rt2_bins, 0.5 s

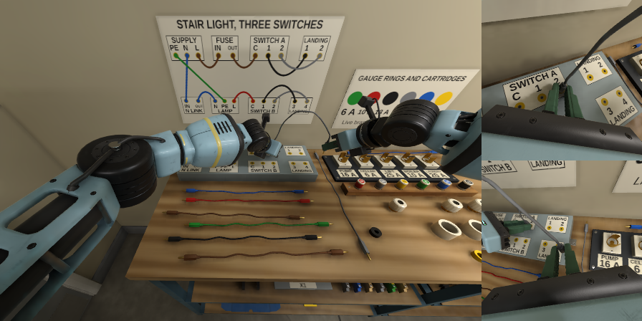R 615 -280 149, 63 25 -74, 34 -94 -2, 12. L 703 -118 62, 58 -41 -71, -57 -82 1, 13. Base. Head 0 42. Camera 192 1 466, 75 0 -67, 0 -100 0

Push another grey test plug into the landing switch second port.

0 128 128 128 128 128 128 254 127 128 135 128 128 128 254 128 128 128 128 128
